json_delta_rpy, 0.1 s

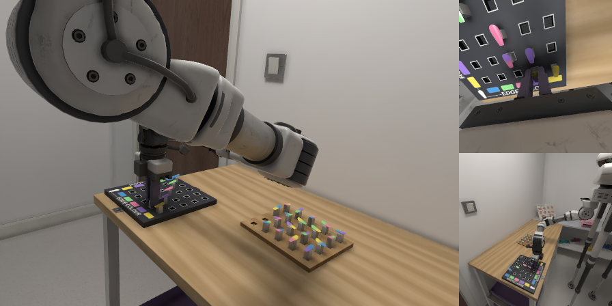R 489 382 36, 0 0 -100, 7 -100 0, 12. Base. Camera 163 -272 382, 64 72 -27, 76 -64 9

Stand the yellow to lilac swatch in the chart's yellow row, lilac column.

{"arm": {"grip": 0.08}}
